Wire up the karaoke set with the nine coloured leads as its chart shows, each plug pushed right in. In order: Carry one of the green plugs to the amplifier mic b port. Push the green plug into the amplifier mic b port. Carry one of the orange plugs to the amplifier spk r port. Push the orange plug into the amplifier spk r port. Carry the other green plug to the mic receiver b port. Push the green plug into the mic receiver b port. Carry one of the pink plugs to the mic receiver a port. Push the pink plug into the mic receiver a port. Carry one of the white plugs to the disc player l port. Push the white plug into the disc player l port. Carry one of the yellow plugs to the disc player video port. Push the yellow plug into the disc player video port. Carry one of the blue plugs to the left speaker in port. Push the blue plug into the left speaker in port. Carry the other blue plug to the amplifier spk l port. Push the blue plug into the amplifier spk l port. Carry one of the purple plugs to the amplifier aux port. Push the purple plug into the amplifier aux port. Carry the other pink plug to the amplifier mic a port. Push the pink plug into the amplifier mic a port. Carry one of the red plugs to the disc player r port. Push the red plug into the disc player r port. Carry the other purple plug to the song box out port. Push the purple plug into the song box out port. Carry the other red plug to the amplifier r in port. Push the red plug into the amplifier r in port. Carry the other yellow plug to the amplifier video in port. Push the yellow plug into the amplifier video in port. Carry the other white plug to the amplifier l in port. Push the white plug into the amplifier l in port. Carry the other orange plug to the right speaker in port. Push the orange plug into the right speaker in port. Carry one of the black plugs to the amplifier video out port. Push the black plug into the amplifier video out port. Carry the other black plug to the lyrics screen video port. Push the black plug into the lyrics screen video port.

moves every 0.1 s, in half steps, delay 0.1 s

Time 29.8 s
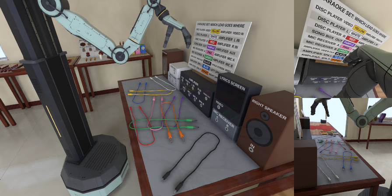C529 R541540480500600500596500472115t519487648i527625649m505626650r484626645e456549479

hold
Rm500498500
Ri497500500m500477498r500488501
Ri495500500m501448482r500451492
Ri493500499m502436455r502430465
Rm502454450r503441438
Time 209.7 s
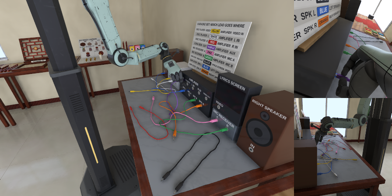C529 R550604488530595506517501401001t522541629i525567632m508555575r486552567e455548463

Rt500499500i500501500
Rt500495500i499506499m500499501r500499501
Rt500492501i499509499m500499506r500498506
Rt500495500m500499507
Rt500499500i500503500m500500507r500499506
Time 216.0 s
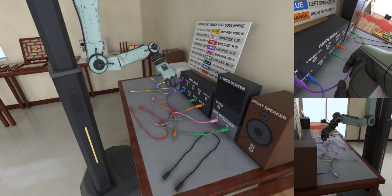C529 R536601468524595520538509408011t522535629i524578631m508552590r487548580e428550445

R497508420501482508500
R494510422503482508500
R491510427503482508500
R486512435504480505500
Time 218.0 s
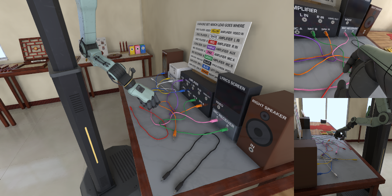C529 R497610424516596525585500447011t522535629i524578631m508552590r487548580e407538487

hold
B500500501
B502500508
B504500519
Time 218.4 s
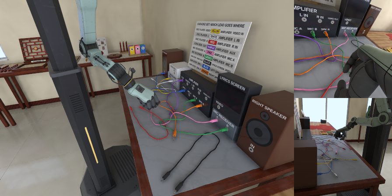C529 R497610424516596525585500447011t522535629i524578631m508552590r487548580e407538487

R501500502 B505500531
B507500542
B509500551
B510501556
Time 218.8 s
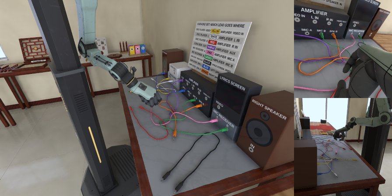C529 R500610433514596526589500454011t522535629i524578631m508552590r487548580e404538487

R501500502 B510501558
B510501556
B509501553
B508500547
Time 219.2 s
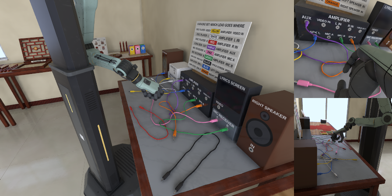C529 R503610450509596528596500471011t522535629i524578631m508552590r487548580e399538486

B507500538
B505500527
B503500515
R501500497
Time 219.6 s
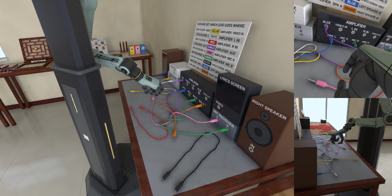C529 R504610461505596529598500482011t522535629i524578631m508552590r487548580e396538485

hold
R499500498
hold
hold
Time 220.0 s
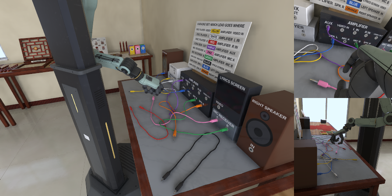C529 R504610462505596529599500483011t522535629i524578631m508552590r487548580e396538485

R498518501
R496536501
R498540501
R500534500
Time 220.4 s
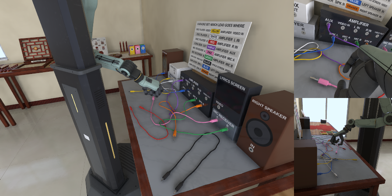C529 R503615462505595529599500483011t522535629i524578631m508552590r487548580e397538485

R500518500
hold
hold
hold
hold
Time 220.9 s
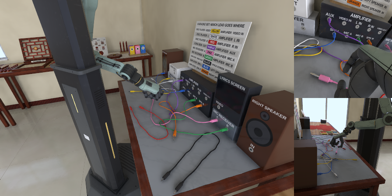C529 R503619462505596529599500483011t522535629i524578631m508552590r487548580e398539485

R501504515500498500500
R502510529500496500500
R500514536500496500500
R501516538500496500500
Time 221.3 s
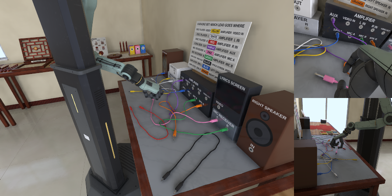C529 R503621466505596529599500485011t522535629i524578631m508552590r487548580e396539481

R501520534
R502524525500498500500
R501524515
R500522506
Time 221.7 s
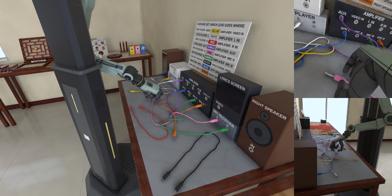C529 R504625473504596529599500487011t522535629i524578631m508552590r487548580e393539472

R499518503
R498514501
R500506500
hold
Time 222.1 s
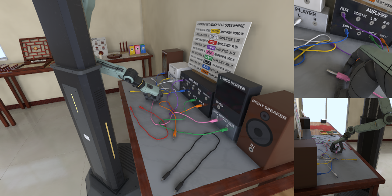C529 R504629473504596529599500487011t523535629i524578631m508552590r487548580e394539471

hold
Rt499502500i500496500
Rt499504500i500495500
Ri500495500
R500504500t500503500i501495500
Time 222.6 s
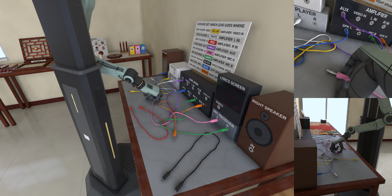C529 R504629473504596529599500487007t522537628i524574631m508552590r487548580e394540471

R500506500i501495500
Rt500502500i501495500
R499504503t500499501i499500500
Rt500505498i501494497m500500498r500500499
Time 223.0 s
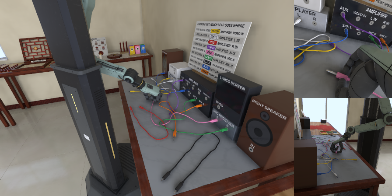C529 R504629473504596529599500487003t523539628i525569631m508552590r487548580e394540471

Rt501512494i502488492m500500496r500500496
R498504501t502518491i504483489
R500504500i503484491m500500496r500500496
R500504500t502518492i503483491m500500496r500500497
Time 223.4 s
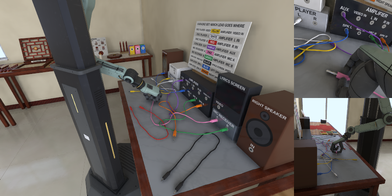C529 R504629473504596529599500487000t523541626i525567629m508553586r487548576e394540471

R500506500m500500496r500500497
Rm500500496r500500497
Rm500500496r500501497
hold
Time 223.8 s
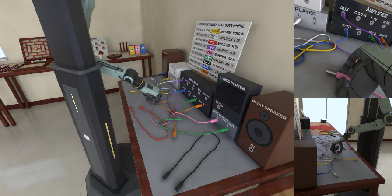C529 R504629473504596529599500487000t523540627i526567629m508553581r487548572e394540471

Rm500500497r500501497
hold
R501504502m500501498r500501498
hold
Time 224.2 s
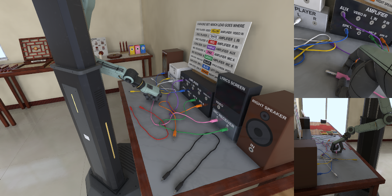C529 R504629473504596529599500487000t523540627i526567629m508553577r487550569e394540471

Rm500501499r500502499
hold
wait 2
R502480499
R506458498503502501500
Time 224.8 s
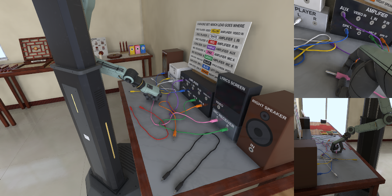C529 R504629473504596529599500487001t522541627i526567630m508554576r487552568e394540471

R518442491501508504500t503514493i501487492m500500499r499500499
R535434484502514506500t503512495i500489494
R560442471503524508500
R575460459503536509500t503515493i502487492
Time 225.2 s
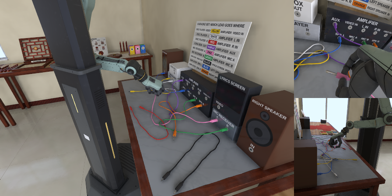C529 R509615470503595530598503479001t523540628i525567630m508554575r486552567e394540471

R582476454503542509500t503517492i503485491
R578488456503546508500t503519491i504483490
R563494467500546506500t503518491
R548496479497546503500t502519491i503481489
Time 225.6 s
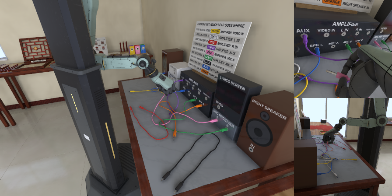C529 R527611461507595532585511448001t523541628i525567630m508554575r486552567e408545467

R536496487496544499500
R528496495495542498500
R523494500495542498500
R522494501493546498500t503520490i504481488
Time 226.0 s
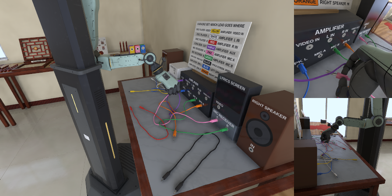C529 R534610458516595526566510426001t522541628i525567630m508554575r486552567e415548462

R518496502493548498500
R519504506492544496500
R522516507492540496500
R524532508495530498500
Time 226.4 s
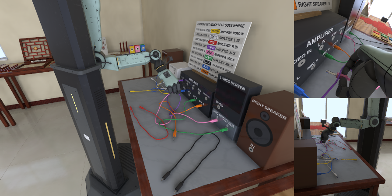C529 R539610458527596512533503406000t522541628i525567630m508554575r486552567e425549459

R526542508497518499500
R522540507498508501500
R515530505
R507516502
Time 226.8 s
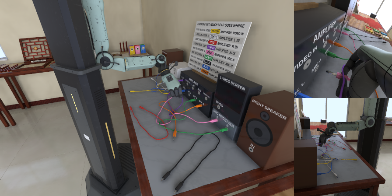C529 R544617460529596506521500402000t522541628i525567630m508554575r486552567e436550461

Rt503519491i504482489
Rt502517492i503484491
Rt502513495i503488494m500501499r500501499
Rt502510496i502490495
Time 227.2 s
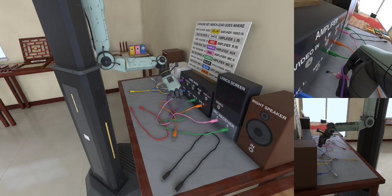C529 R545619460529596507521500402001t522541628i526567631m508554575r486552567e437550461

Rt502510496r501500500
Rm500500501
hold
hold
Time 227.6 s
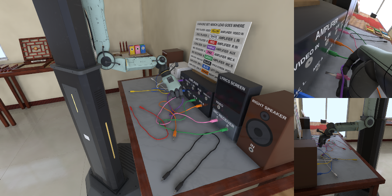C529 R545619460529596507521500402001t521540629i526567631m508555575r487552566e437550461

R507502502500510500500
R512504504500518500500
R515504505500518500500t502511495i501489494r499500501
R515504505500516500500t502510496
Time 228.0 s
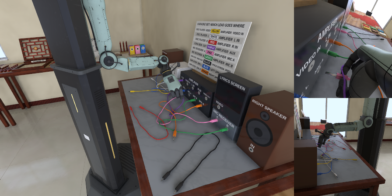C529 R546620460529595505514500401001t521540629i526567631m508555575r487552566e440551462

R517502505500512500500
R514500504
R511500502i502490495
R509500501
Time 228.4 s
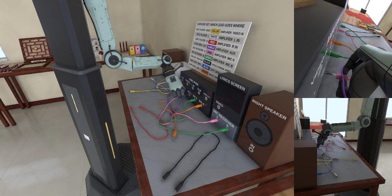C529 R550621461530595502505500400002t521540629i525567631m508555575r486552567e446550464

R510500503
R510500503
R510498503
R510498503
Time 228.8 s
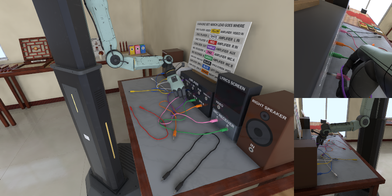C529 R552621462530595502506500400002t521540629i525567631m508555575r486552567e449550465

R511498502
R511498502
R511498502
R512500504t503513494i502488493
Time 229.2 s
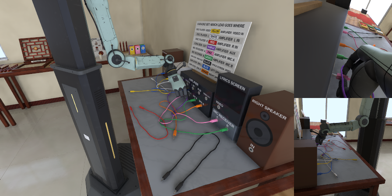C529 R554620462530596502506500400002t521540629i525567631m508555575r486552567e451550466

R512500504t503515493i502486492
Rt503516492i502484490
Rt504518491i502482489
Rt504520490i503480488
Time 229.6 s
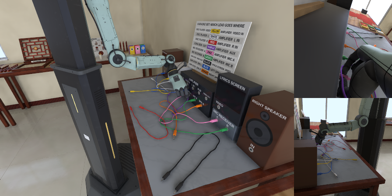C529 R555620462530596502505500400001t520541629i526567631m508555575r486552567e452550466

R500500500t504521489i503480487
hold
hold
hold
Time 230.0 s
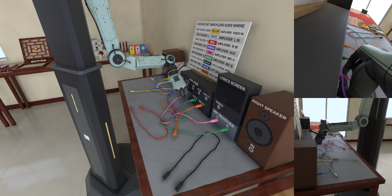C529 R555620462530595502506500400001t520541629i525567631m508555575r486552567e452550466

Rm500499500
Rt504517491i503485490m500499503r501499502
Rt503506496i500497496m500499507r501497507
Rt502497500i499508499m500497510r500499508
Rt502495501i499510500m500499510r500497509
Rt502495501i499509501m500500507r500499506
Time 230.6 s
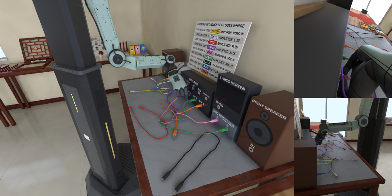C529 R555620462530595502506500400001t521540628i524569630m508552582r487550573e452550466

Rt501496501i499507501m500500503
Rt501497500m500500502
hold
hold
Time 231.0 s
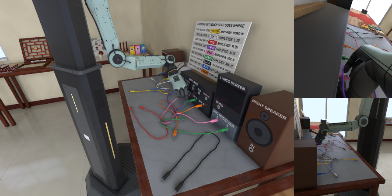C529 R555620462530595502506500400012t523535629i523579631m508552589r487549579e452550466

Rt500504499i501497499m500501499
R493502498499496498500t500508497i501493497m500500497r500500497
R486504496500492494500t501512495i502489495m500500496
R481504494501490491500m500500496r500500496
R478502493500490494500t500506498i500496499m500500496r500500497
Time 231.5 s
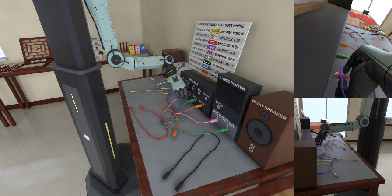C529 R554621462531595503508500400005t523539627i524575629m508552587r487549578e449550465

R485502493501494496500t500502500i500500502m500500496r500500497
Rt499498501i499504503m500500496r500500497
Rt499496502i499505503m500500503r500500503
Rt499493502i499505502m500501508r500500507
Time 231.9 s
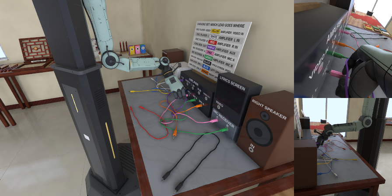C529 R551621461535594505514500401001t523542627i524571629m508552582r487549573e443550463

Rt499495501
R498500501t500502500i500499500m500500504r500500503
Rt500505500i500495500
hold
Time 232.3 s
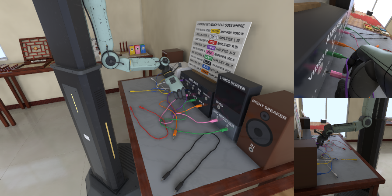C529 R551621461535594505514500401010t522536629i524576631m508553589r487549580e443550463

Rt500503500i501495500
Rt500502500i501495500
Rt500502500i501495500
Rt500498500i500495500
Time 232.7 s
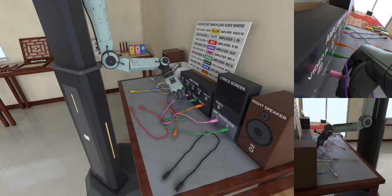C529 R551621461535594505514500401000t522541629i525569631m508552589r487548580e443550463

Ri500495500
Rt500502499i500498499
Rt501510496i501494496m500500497r500500497
Rt502511495i502493495m500500496r500500496
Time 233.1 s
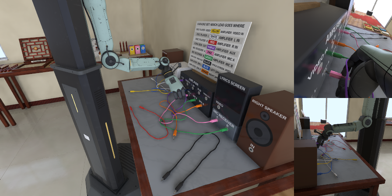C529 R551621461535594505514500401000t522540629i525565631m508552589r487548580e443550463

R503500501t502510496i502492496
R507498502m500500496r500500497
R512498504t502510496i501492496m500500496r500500497
R517498505t502512494i501489494m500500496r500500497
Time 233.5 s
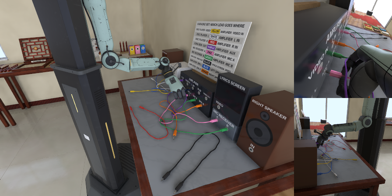C529 R551621461535594505514500401000t522544628i526564630m508552585r487549576e443550463

R519496506t503515493i502487493m500500496r500501497
R522496507t503516491i503485491m500500496r500501497
R524496508t504518490i504484490m500500496r500501497
R525494510500498500500t504520489i504482489m500501497r500501497
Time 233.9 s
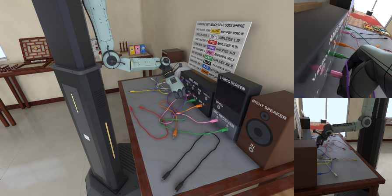C529 R552621461535594505513500401000t521545628i525564630m508552580r487549572e445550464

R525494510r500501497
R525492510m500501499r500501498
Rm500501499r500501499
hold
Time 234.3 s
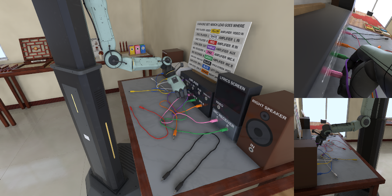C529 R554621462534594505513500401000t520546628i525564630m508553577r487550568e447550464

R512496504499498498500
R504498501
R502500499
hold
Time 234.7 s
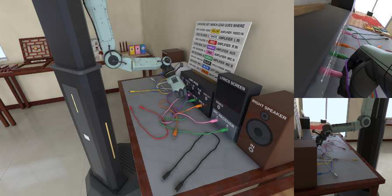C529 R554621462535594505514500401000t521546628i525564630m508554576r487551568e446550464

hold
Rt504518489i504483489
Rt503509494i502492494m500500502r500499504
Rt502497499i500505499m500498509r500499508
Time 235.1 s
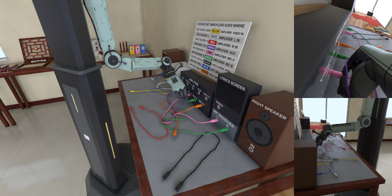C529 R554621462535594505514500401000t521546628i525564630m508554576r487551568e446550464

Rt501491501i498512501m500499508r500498511
Rt501491501i498513501m500500507r500498508
Rt501491501i498511501m500500507
Rm500500503
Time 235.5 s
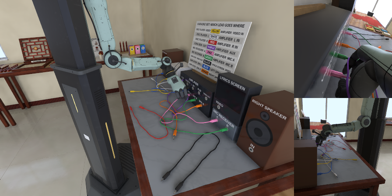C529 R554621462535594505514500401008t522537629i524576630m508553585r487548579e446550464

Ri499504501m500500503
R492496496t500501500i500499500
R472488493500496500500t500508497i501492497m500500499r500501498
R455480486503488501500t501514494i502486494m500500496r500500496
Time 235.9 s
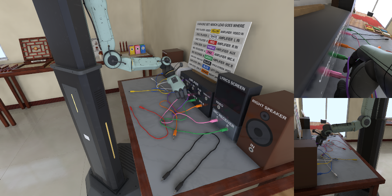C529 R553620462535594505515500401012t522535629i523578630m508553589r487548579e445550464

R445472481505472502500t501514494i502487494
R446470479508460504500t500495503i499505503m500500503r500500502
R461476484505456502500t499490505m500499504r500500504
R473482490505456502500m500500503
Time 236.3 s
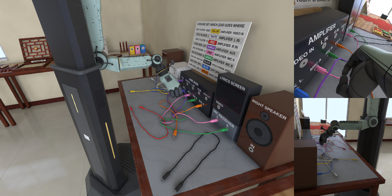C529 R541614458530594517537504407000t523543626i525571628m508553588r487548578e428550459

R476488493503458503500m499500501
R475490496503460503500
R472492499503460501500
R467494503500460500500
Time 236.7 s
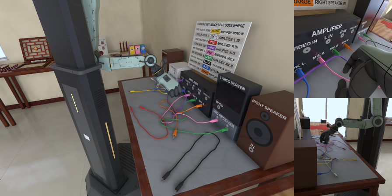C529 R536612458520594528565508424009t522536629i524576630m508552589r487548580e416548461

R462494507498462501500
R458496508498462501500
R453498512498460501500
R448498514497460499500
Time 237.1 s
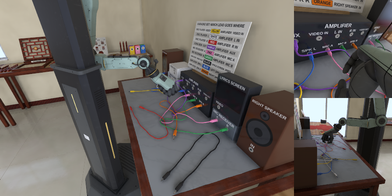C529 R526611460511594531585508447009t522536629i524576630m507552590r487548580e408546466

R442498516499460496500
R441500519499460496500
R443500518499460496500
R443500518499460496500
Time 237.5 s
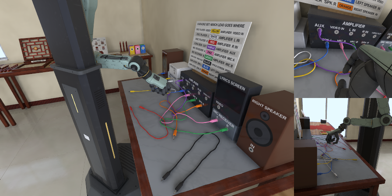C529 R513610463504595531597504475009t522536629i524576630m507552590r487548580e401542474

R443502518499458498500
R441502519499456498500
R443500518499456498500
R443500518499454498500
